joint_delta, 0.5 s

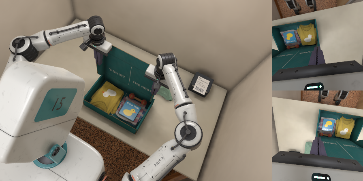R joints 110 24 -107 69 110 -88 43, 561 -160 258, 0 0 -100, 0 100 0, 3. L joints 97 25 -84 69 93 -100 44, 562 165 259, 0 0 -100, 1 100 0, 2. Torso joints 404. Base. Camera 39 -230 1179, 46 14 -88, 48 -87 11

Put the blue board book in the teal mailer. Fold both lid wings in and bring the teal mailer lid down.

R510474479482523510652502 L500478501484499499658502 B500500500
